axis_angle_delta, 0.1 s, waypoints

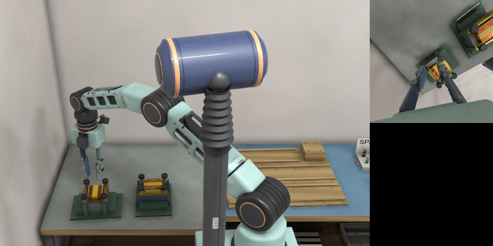R 465 484 120, -1 0 -100, -37 -93 0, 34. Base. Camera -963 244 1170, 85 -4 -52, -6 -100 -1

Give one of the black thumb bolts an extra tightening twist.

position: 0.0 -3.4 0.0; rotation: 0.01 0.00 1.00 46.2
base: 0.0 0.1 0.0
